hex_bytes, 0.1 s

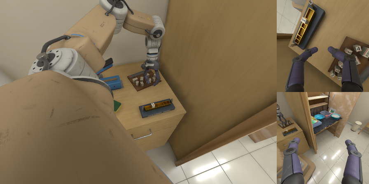R 374 147 -291, 39 44 81, 90 0 -44, 126, tips 0 -74 146, 0 74 147. L 79 480 478, 3 95 -31, -78 22 59, 27, tips 0 22 146, 0 -22 147. Base. Head 58 50. Camera 592, 0 76 64, 100 0 0

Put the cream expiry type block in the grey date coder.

8008008008008008000008008008008008008007478FF7D97367D7A15C8E800800800800800800800800800800800
